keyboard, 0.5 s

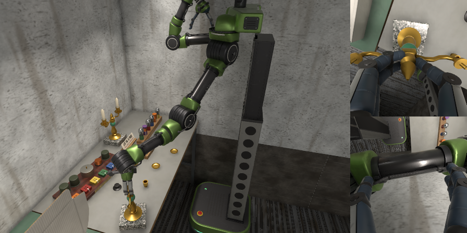R 171 239 1608, 0 100 0, -96 0 28, 126, tips 0 -75 146, 12 74 147, -12 74 147. L -222 842 794, 0 100 -2, -11 2 99, 17, tips 0 19 144, 12 -15 145, -12 -16 146. Base. Camera 1854, 0 49 87, 100 1 0

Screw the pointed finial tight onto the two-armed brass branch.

L> f1 s1 q44 z4 thumb 0 9 2 index 0 -6 1 middle 0 -6 1
